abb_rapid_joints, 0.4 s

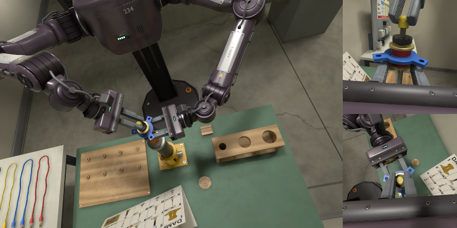R joints 121 38 -99 94 -60 29 -88, 553 -34 1218, 21 54 -82, 93 -36 0, 15. L joints 91 41 -115 89 22 42 -91, 552 -35 1133, 0 -100 -3, -100 0 0, 40. Torso joints 766. Base. Camera 820 118 1745, -44 -8 -89, 25 94 -21
T_ROB_R: MoveAbsJ [121.2,37.7,-99.1,94.3,-59.8,29.3,-87.8], vmax, fine, tool0;
T_ROB_R: g_MoveTo 15.1;
T_ROB_L: MoveAbsJ [90.8,41.1,-114.7,89.4,22.4,42.0,-90.9], vmax, fine, tool0;
T_ROB_L: g_MoveTo 40.0;
Set_torso [766.4];
Set_base [0.0,0.0,0.0];

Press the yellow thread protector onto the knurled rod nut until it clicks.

T_ROB_R: MoveAbsJ [120.5,38.0,-99.2,94.9,-59.3,28.6,-87.7], vmax, fine, tool0;
T_ROB_R: g_MoveTo 0.4;
T_ROB_L: g_MoveTo 30.8;
Set_base [0.0,0.2,0.0];
